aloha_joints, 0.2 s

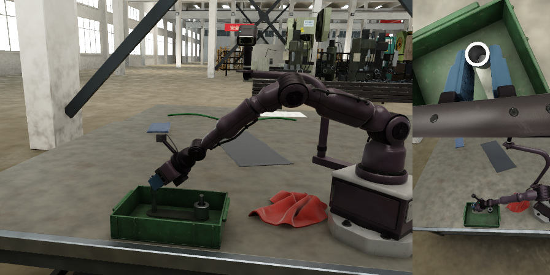R joints 23 66 -29 73 12 1 23, 456 -444 884, 36 -65 -66, -87 -49 1, 22. Camera 906 404 1259, -58 -78 -24, -80 59 2
[0.402, 1.155, -0.499, 1.282, 0.214, 0.014, 0.401, 0.23]

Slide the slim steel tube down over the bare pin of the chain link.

[0.403, 1.198, -0.500, 1.264, 0.224, -0.008, 0.411, 0.00]
